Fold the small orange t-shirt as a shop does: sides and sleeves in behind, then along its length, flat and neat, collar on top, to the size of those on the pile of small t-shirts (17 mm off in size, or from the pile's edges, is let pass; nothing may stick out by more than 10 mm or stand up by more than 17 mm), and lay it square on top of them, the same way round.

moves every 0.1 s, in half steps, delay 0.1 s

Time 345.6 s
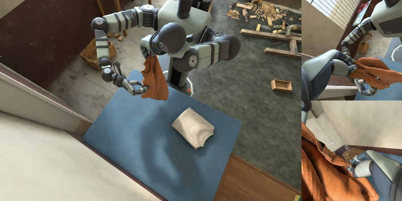C567 R491648333597517518519499402000t513541601i519547606m504548605r489542602e428635419 L500606342494600504560507420000t516460602i518449606m503452605r489458602e568598343

R468472521491518528500 L520502484501480502500
R466470522491516528500r500499500 L521502481501480502500
R468468521491516528500 L522502482502482499500
R471466521491518528500 L522502482502482499500
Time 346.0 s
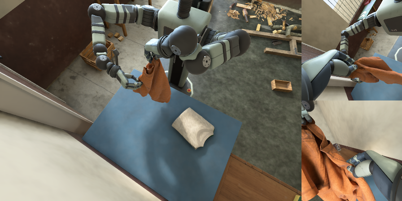C567 R484643336593536505507495400000t513541601i519548606m504548605r489541602e427623429 L504607338493600504571508430000t516460602i518449606m503452605r489458602e574595344

R474464521491518528500 L520502484502480499500
R475464520490518529500e505468545 L519502485502480499500
R480464516491516528500e507470538 L517502486502480499500
R486464514490516526500e514466533 L513504487500480500500
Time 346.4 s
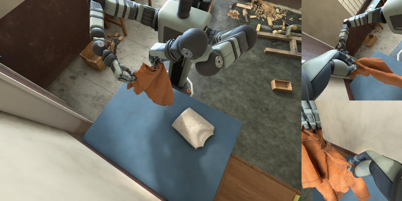C567 R478637340584554490496488401000t513541601i519548606m504548605r489541602e428615440 L507607334493600504580508440000t516460602i518449606m503452605r489458602e578593346

R492462509491518528500e520460528 L511504488503480500500
R499458508494520528500 L510502490506480501500
R503454507497522528500 L507502489508482501500e513488513
R503452507500524528500 L506504488508482501500e512490511
